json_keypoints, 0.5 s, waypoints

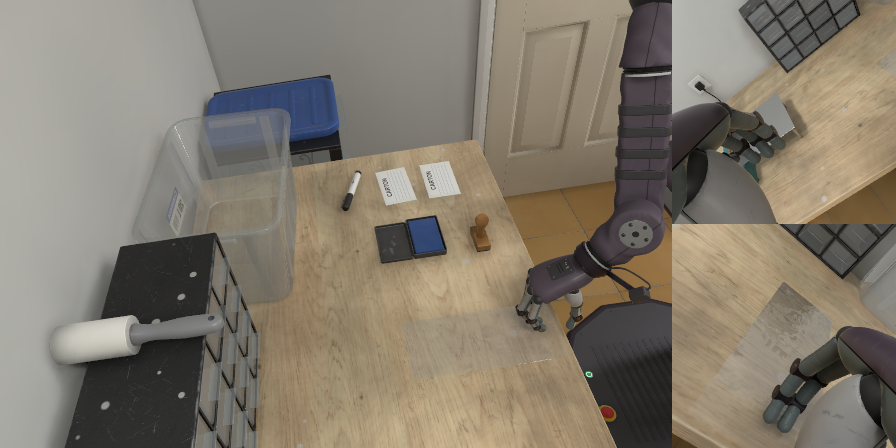R 514 145 14, 5 0 -100, 100 0 5, 37, tips 22 -4 140, 21 48 140, 4 49 140, -9 32 71, -22 32 63. L 375 508 327, 0 0 -100, -100 0 0, 114, tips 15 24 137, 21 -109 141, 4 -109 141, -13 -110 136, -28 -111 118. Camera 840 697 897, 3 -71 -70, -99 8 -13
{"right": {"points": [507.6, 144.8, 133.6, 485.0, 145.2, 12.3, 542.1, 145.1, 15.1], "thumb": [21.6, -3.9, 139.9], "index": [21.0, 47.9, 139.8], "middle": [3.8, 48.8, 140.2], "ring": [-8.8, 32.3, 70.5], "little": [-22.0, 32.1, 62.7]}, "left": {"points": [375.7, 508.6, 447.1, 308.3, 508.3, 327.2, 442.5, 508.3, 326.9], "thumb": [15.0, 24.4, 137.4], "index": [21.1, -109.2, 140.6], "middle": [4.0, -109.3, 140.5], "ring": [-12.6, -110.0, 135.9], "little": [-28.1, -111.1, 118.1]}}

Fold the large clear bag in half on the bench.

{"right": {"points": [451.8, 144.6, 120.9, 461.8, 144.6, -2.3, 517.6, 144.8, 16.3], "index": [20.7, 51.4, 141.5], "middle": [4.5, 49.8, 140.7], "ring": [-8.8, 31.8, 70.4], "little": [-21.9, 32.2, 62.9]}, "left": {"points": [375.4, 509.1, 447.3, 308.1, 509.0, 327.4, 442.3, 509.0, 327.2]}}
